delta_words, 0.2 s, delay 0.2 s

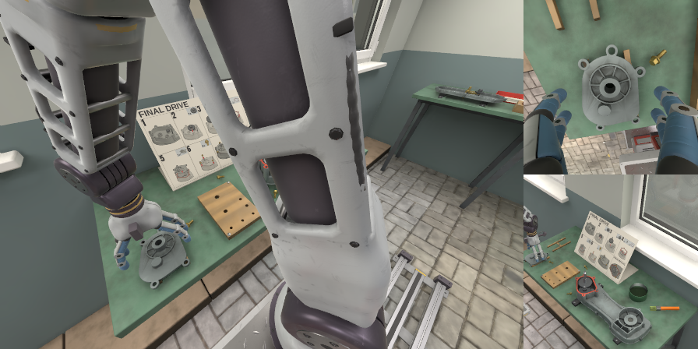R -269 433 236, 0 100 0, 87 0 49, 126, tips 19 -71 147, 18 71 147, -18 71 147, -18 -71 147. Base. Head -39 40. Camera 490, 0 64 77, 100 0 0

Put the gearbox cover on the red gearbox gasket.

R left 1 down 25 tipaway 0 close 14t500505501i500494502m500493502r500507502 B500500500
